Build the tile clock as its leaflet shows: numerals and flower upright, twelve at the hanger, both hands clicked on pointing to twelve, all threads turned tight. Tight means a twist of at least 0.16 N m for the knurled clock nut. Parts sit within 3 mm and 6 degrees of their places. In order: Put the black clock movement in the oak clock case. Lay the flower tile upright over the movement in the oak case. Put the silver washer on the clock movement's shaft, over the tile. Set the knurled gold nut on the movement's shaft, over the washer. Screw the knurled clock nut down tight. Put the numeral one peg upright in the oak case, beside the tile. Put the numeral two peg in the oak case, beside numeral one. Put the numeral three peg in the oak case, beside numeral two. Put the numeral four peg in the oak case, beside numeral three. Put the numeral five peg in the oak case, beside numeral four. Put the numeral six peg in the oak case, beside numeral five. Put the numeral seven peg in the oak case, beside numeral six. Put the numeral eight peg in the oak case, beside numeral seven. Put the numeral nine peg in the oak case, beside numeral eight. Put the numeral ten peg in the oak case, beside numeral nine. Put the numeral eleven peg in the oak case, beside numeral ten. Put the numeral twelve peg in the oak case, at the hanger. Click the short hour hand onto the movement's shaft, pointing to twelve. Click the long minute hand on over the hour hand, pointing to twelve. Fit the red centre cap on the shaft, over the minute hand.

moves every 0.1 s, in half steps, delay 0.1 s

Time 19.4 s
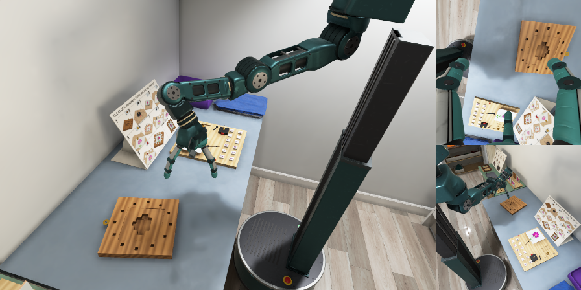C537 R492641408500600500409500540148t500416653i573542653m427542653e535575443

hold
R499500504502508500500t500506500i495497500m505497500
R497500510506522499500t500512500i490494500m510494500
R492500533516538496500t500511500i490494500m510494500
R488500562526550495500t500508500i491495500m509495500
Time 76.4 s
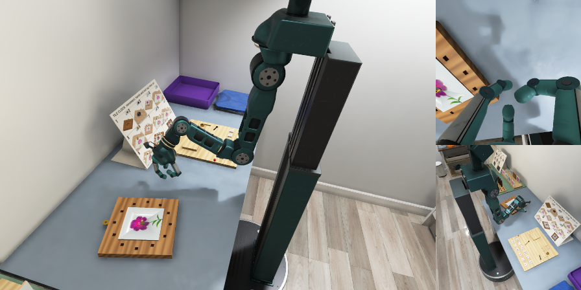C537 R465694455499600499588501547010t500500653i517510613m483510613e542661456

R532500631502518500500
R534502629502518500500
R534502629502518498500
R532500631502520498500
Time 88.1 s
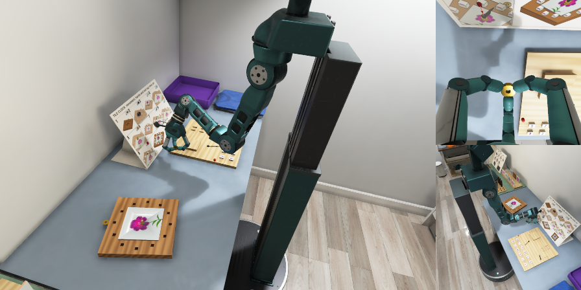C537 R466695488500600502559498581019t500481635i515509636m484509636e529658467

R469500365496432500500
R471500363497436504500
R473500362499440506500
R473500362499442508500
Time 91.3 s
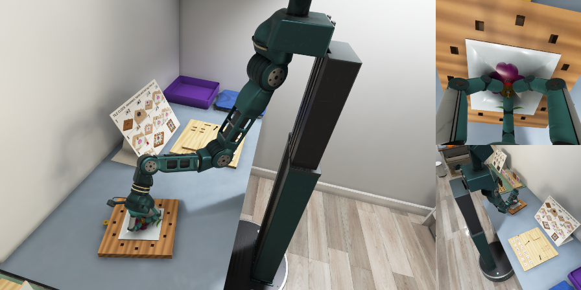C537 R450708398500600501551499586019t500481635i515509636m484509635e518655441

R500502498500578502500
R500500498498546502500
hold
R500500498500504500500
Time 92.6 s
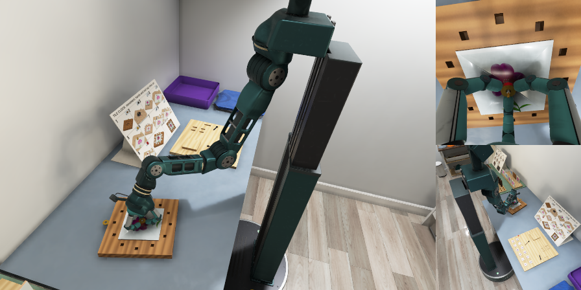C537 R450708398500600501542499591024t500479636i517510636m483510636e517654441

R498498500500400500500i501501499
R498498500500400498500
R498500500500400498500i502501500m499501500
R498500500500400500500
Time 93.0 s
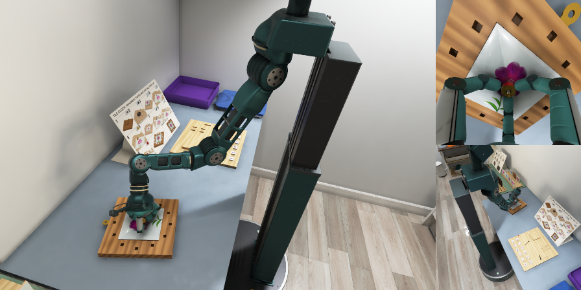C537 R450708398499600501468499595027t500477636i519511636m481511636e505647438

R498498500500404500500t500500501m499501501
R500498500500414498500
R500498498500430498500
R500500498500460500500i500500501
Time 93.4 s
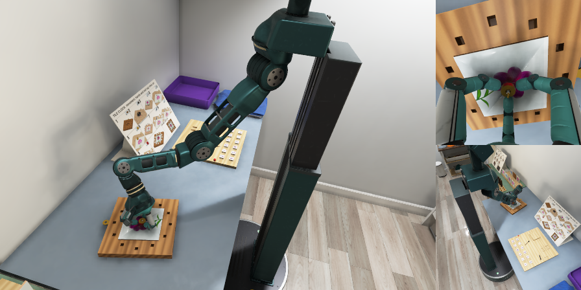C537 R450708398500600500415500553029t500477637i520511636m480511636e494638432

R500500500500486500500
hold
hold
Rt500503500i497498500m502499500
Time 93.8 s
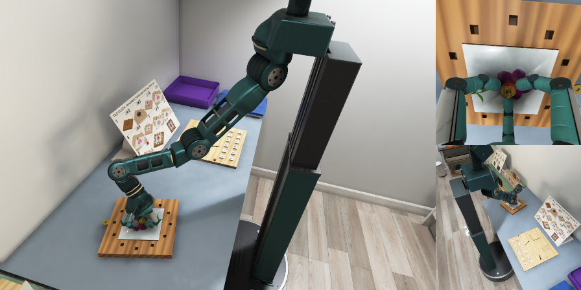C537 R450708398500600499409500543029t500477637i520512637m480512637e494637432

Rt500505500i495497500m504497500
Rt500505500
R500500500500506500500t500504500i495497500m504497500
R500500500500530500500t500500499i498499499m502499499
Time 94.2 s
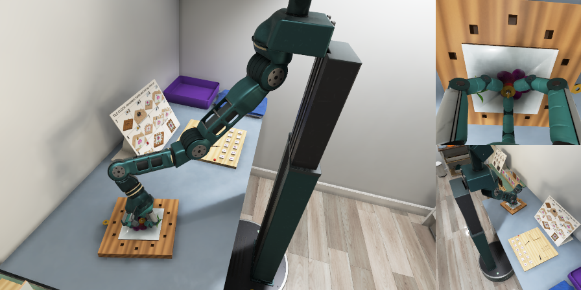C537 R450708398500600500410500543021t500481637i516509637m483510637e494638432

R500500500500558500500t500502497i495497496m505497496
R500500502500580500500t500504496i493496494m508496494
R500500500500592500500m507496495
R502500500500598500500t500505497
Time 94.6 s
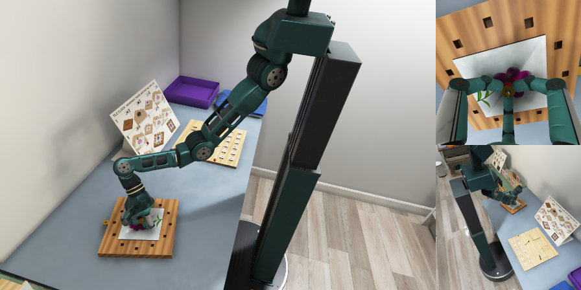C537 R450708398500600500440500580019t500481636i515509636m484509636e502645437

R502498500500598502500i493496495m508495495
R502498500500600502500
R502498500500600502500m507495495
R502498500500598502500
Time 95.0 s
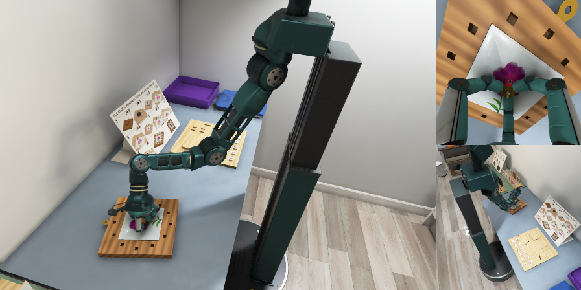C537 R450708398500600501511499599019t500482636i515509636m485509636e514653441

R500498498500596502500
R500498498500586502500
R500498498500572502500
R500498498500542502500
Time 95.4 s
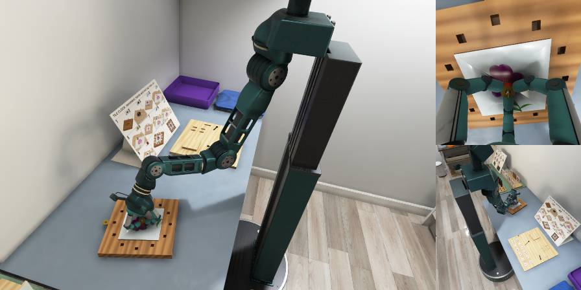C537 R450708398500600500571500570019t500482636i515509636m485509636e521656441

R498498498500514502500
hold
hold
Rt500502499i496497498m504497498
